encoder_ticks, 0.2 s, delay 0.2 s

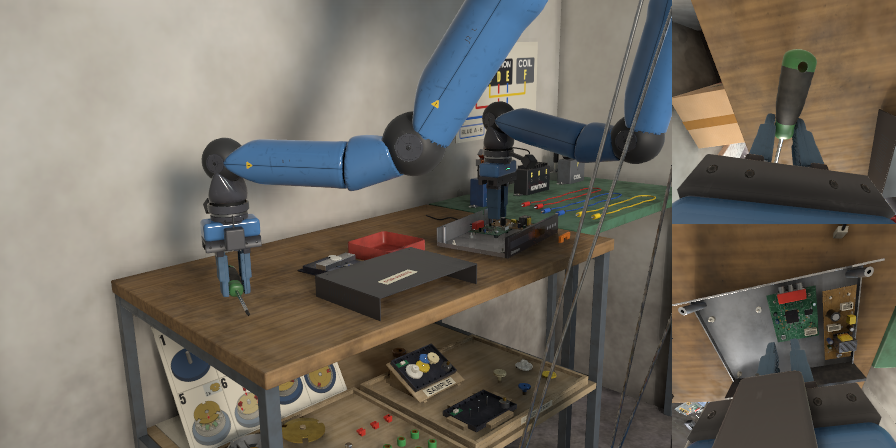R joints -2 6 96 0 -102 -7, 471 -201 67, 0 0 -100, 16 -99 0, 20. L joints 35 25 67 0 -92 125, 495 502 56, 0 0 -100, -34 -94 0, 26. Torso joints 734. Base. Camera -465 1035 427, 76 -61 -24, -63 -77 -4
2024,2112,3144,2048,889,1970,20,2443,2329,2816,2049,1001,3474,26,734,0,0,2048

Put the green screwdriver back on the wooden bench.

2024,2111,3145,2048,890,1970,20,2443,2337,2729,2049,1081,3474,1,734,0,0,2048
